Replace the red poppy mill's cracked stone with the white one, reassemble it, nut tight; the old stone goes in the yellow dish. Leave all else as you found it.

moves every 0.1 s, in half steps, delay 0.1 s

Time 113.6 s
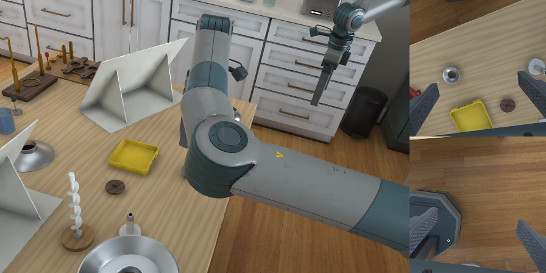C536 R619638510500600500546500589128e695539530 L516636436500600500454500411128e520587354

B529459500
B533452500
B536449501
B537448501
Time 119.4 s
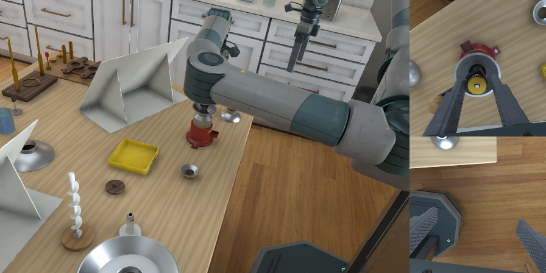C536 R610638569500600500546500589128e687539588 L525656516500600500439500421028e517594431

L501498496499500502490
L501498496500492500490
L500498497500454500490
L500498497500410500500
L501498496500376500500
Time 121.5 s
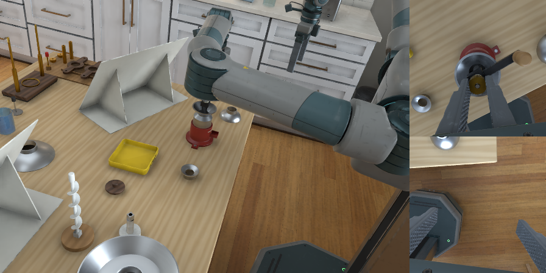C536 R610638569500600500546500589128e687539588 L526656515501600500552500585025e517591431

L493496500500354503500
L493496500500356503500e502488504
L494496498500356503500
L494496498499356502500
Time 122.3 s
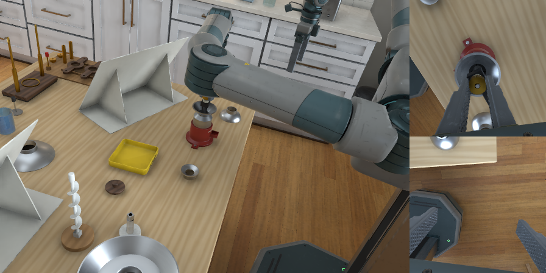C536 R610638569500600500546500589128e687538588 L526656516500600500414500551025e517589431

L496496495499478502500e505474506
L496496495499482502500e506464505
L504498498497486500500e513442512
L514500501498490499500e531390525
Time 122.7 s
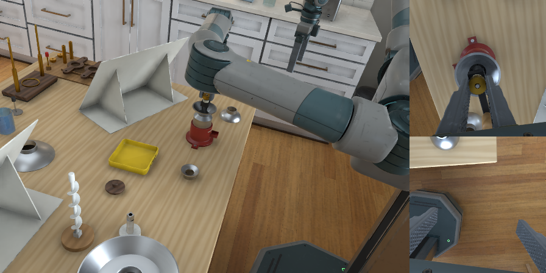C536 R610638569500600500546500589128e687539588 L526656516500600500406500535025e518586431

L508500499498488499500e554342537
L498496496499482502500e568336540
L495496494499478502500e557384534
L495496494499480502500e539432524
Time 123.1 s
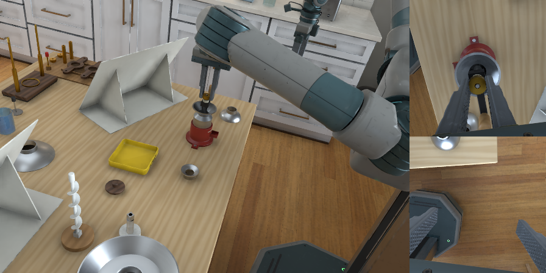C536 R610638568500600500546500589128e687539588 L526656516501600500404500527025e524565434

L496496495499482502500e529458521
L499496494499484502500e533460526
L498496496499484502500e539456528
L498496496499482502500e542456531
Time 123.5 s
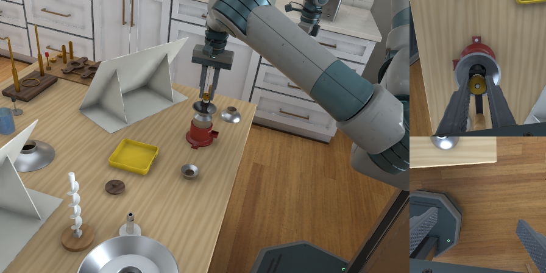C536 R610638569500600500546500589128e687538588 L526656516501600500401500516025e530554437

L498496496499482502500e539460531
L496496495499484502500e537466530
L496494495499488502500
hold
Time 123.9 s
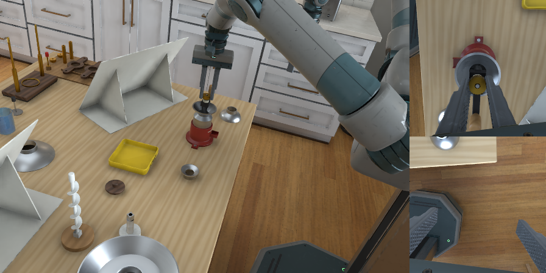C536 R610638569500600500546500589128e687538588 L525656516501600500400500506025e536547441

hold
hold
L496494495499502502512
L496494495499510502500
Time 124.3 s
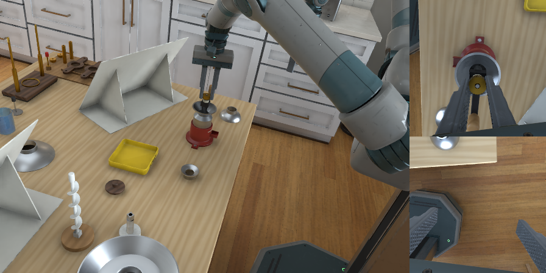C536 R610638569500600500546500589128e687539588 L525656516501600500400501503025e538545442

L496496495499548502500
L502498497500590500500
L501500498500624500500
L501498498500640500500
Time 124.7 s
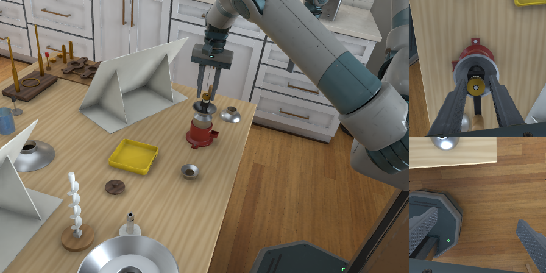C536 R610638569500600500546500589128e687539588 L525655515500600500403500525037e536547441

L500500497500644500500
L501500498500646500500
L500498497502646501500
L502498497502648501500e475540487
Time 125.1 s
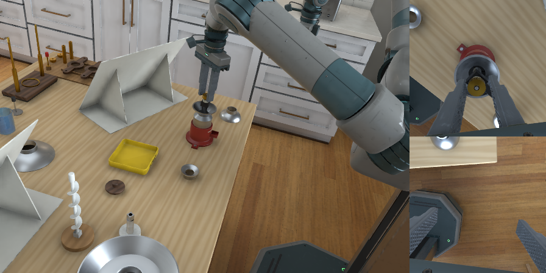C536 R610638569500600500546500589128e687539588 L525655516500600500451500587037e530554437

L501498496502648501500
L502498497500648500500
L501500498500646500500
L500500497500646500500
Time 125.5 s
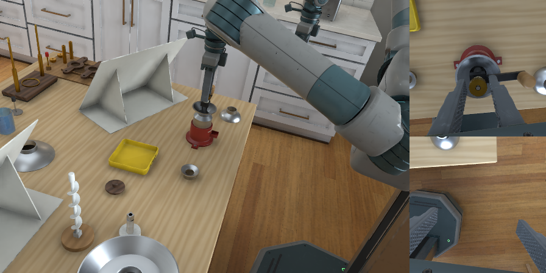C536 R610638569500600500546500589128e687539588 L525655516500600500532500595037e526560435

L501500498500646500500e484538495
L501498498500646500500
L502498497500646500500
L501498498500646500500
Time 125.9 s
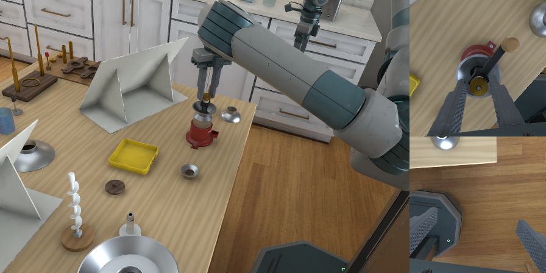C536 R610638569500600500546500589128e687539588 L525656516500600500592500540037e523566433

L501500496500648500500e490532497
L500500497500648500500
L502498497500648500500
L502498497500646500500
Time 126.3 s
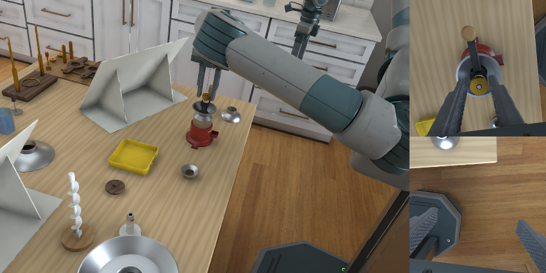C536 R610638569500600500546500589128e687539588 L525656516500600500591500459037e521571432

L502498497500646500500
L500500497500646500500e494526501
L500500497500648500500
L500498497500648500500
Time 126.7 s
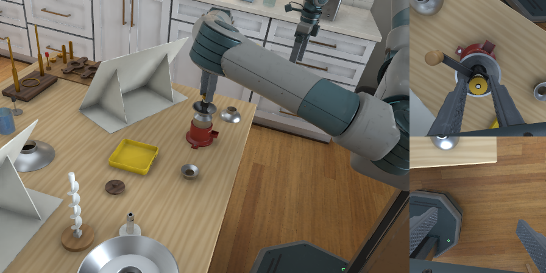C536 R610638569500600500546500589128e687539588 L525656516500600500531500405037e520576431

L502498497500648500500
L501498498500640500500
L501500498500600500500
hold
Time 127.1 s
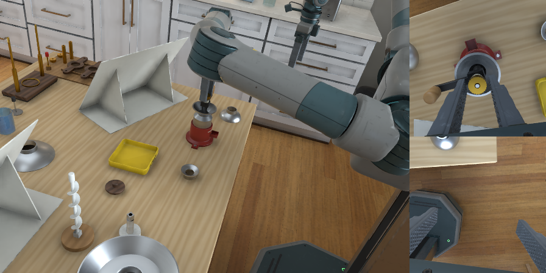C536 R610638569500600500546500589128e687539588 L525656516500600500450500413037e519580431

L500498497500520500500
hold
hold
L502498497
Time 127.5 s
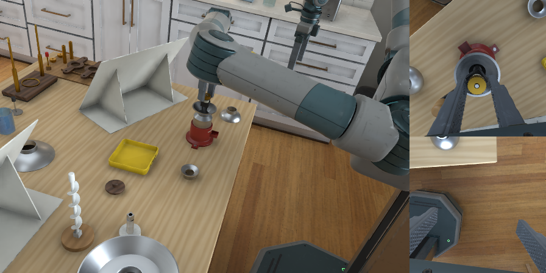C536 R610638569500600500546500589128e687539588 L525656516500600500431500428037e519581431

L502498497500500500463e502496504
L502498497500498500500
L501498496499472502500
L501498496500430500500
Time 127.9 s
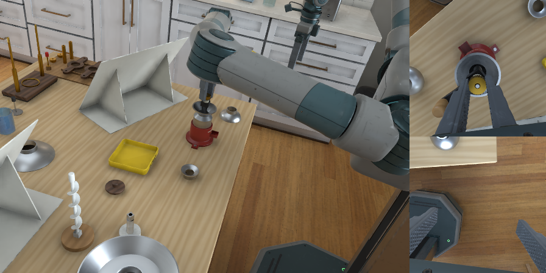C536 R610638569500600500546500589128e687539588 L525656516500600500431500428025e519580431

L501496496500390500500
L501496496500366500500e505482506
L502496497500358500500
L501496498500354500500
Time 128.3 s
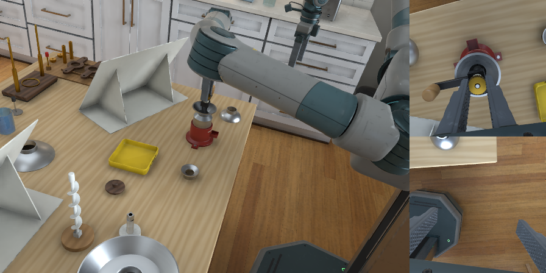C536 R610638569500600500546500589128e687539588 L525656516500600500474500403025e519578431

L501496498500354500500
L501496498500354500500e510474510
L501496498500354500500
L502496501500352500500
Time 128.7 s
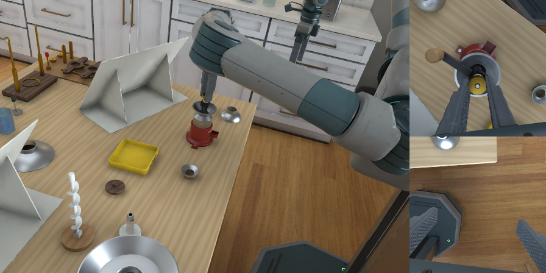C536 R610638569500600500546500589128e687539588 L525656515500600500554500416025e520575431

L502496501500352500500
L499496502500352500500
L499496502500352500500e513472512
L499496502502352501500
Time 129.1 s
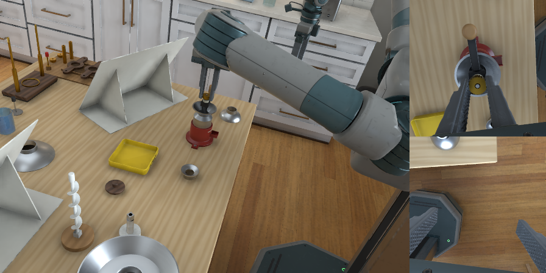C536 R610638569500600500546500589128e687539588 L525656515500600500599500483025e521570432

L498496503502352501500
L496496502502352501500
L496496502502352501500e518466513
L496494502502352501500
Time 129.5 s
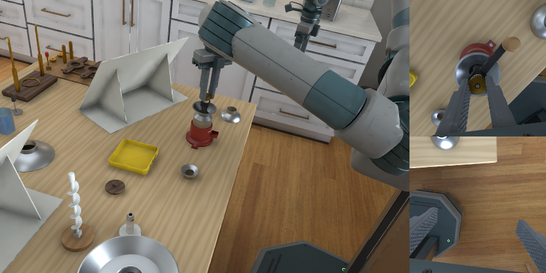C536 R610638569500600500546500589128e687539588 L526656515501600500578500562025e524565433

L494494501500354503500
L494494501500354503500
L494494501500354503500
L494494498499352502500e531458523
